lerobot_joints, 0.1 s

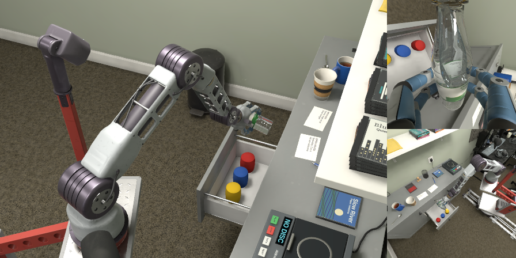R joints -49 56 97 -7 -22 6, 779 587 449, 45 59 -67, 43 51 74, 53, tips 18 -34 146, 18 36 146, -18 36 146, -18 -33 146. Torso joints 395. Camera 629 -791 1724, -4 72 -69, 100 3 -3
{"j1.pos": -49.2, "j2.pos": 56.5, "j3.pos": 97.0, "j4.pos": -7.4, "j5.pos": -21.7, "j6.pos": 6.2, "grip.pos": 42, "thumb_x.pos": 18.4, "thumb_y.pos": -33.5, "thumb_z.pos": 146.1, "index_x.pos": 18.4, "index_y.pos": 35.6, "index_z.pos": 146.4, "middle_x.pos": -18.4, "middle_y.pos": 36.3, "middle_z.pos": 146.3, "ring_x.pos": -18.4, "ring_y.pos": -33.4, "ring_z.pos": 146.0, "t1.pos": 394.7}

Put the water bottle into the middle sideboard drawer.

{"j1.pos": -49.1, "j2.pos": 58.9, "j3.pos": 93.3, "j4.pos": -9.0, "j5.pos": -17.0, "j6.pos": -7.5, "grip.pos": 30, "thumb_x.pos": 18.3, "thumb_y.pos": -18.1, "thumb_z.pos": 142.3, "index_x.pos": 18.4, "index_y.pos": 12.9, "index_z.pos": 141.3, "middle_x.pos": -18.4, "middle_y.pos": 13.6, "middle_z.pos": 141.2, "ring_x.pos": -18.4, "ring_y.pos": -10.8, "ring_z.pos": 140.1, "t1.pos": 394.7}
